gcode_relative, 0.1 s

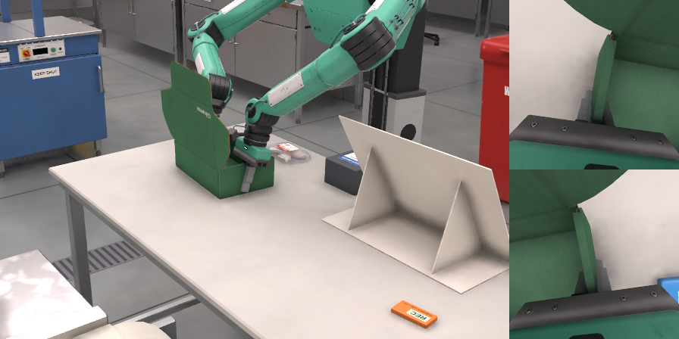R 575 -27 28, 30 1 -95, 7 -100 2, 9. L 553 227 21, 28 1 -96, 7 -100 1, 9. Base. Camera 1316 1727 759, -43 -82 -38, -88 47 1

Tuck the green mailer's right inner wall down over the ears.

T1 G91 G1 X-0.2 Y0.0 Z0.5 A0.0 B0.0 C0.0 S6.5
T2 G91 G1 X0.0 Y0.0 Z0.0 A0.0 B0.0 C0.0 S8.1
